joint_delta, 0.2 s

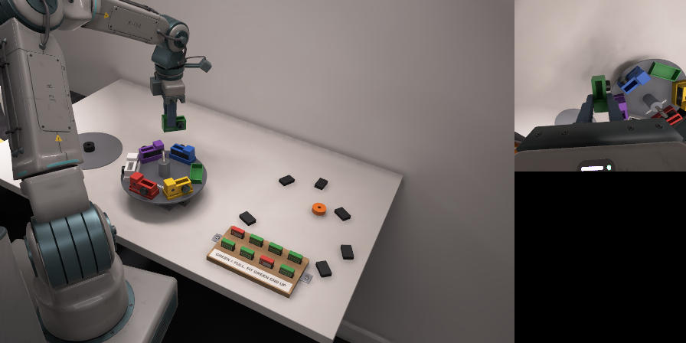R joints -45 40 -58 98 39 65 28, 573 48 143, 0 3 -100, -81 -59 -2, 23. Torso joints 486. Camera -363 -355 759, 78 14 -61, 23 -97 8

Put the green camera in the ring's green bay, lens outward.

R518418509572422475275491
